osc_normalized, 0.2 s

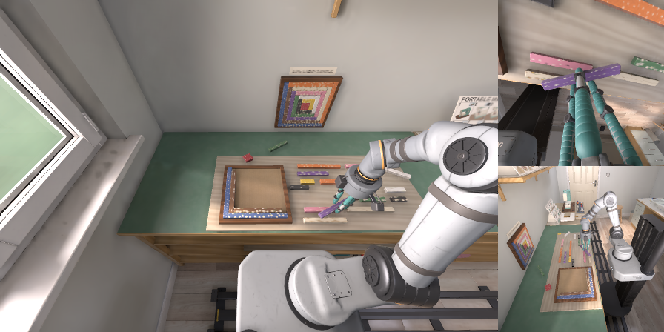R 340 -192 880, 0 0 -100, 84 -55 0, 32. Base. Head 0 50. Camera 17 169 1519, 64 0 -77, 0 -100 0

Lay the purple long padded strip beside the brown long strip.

[0.079, 0.313, 0.001, -0.004, -0.003, 0.218, 0.61, 0.000, 0.000, 0.000, 0.000, 0.000]
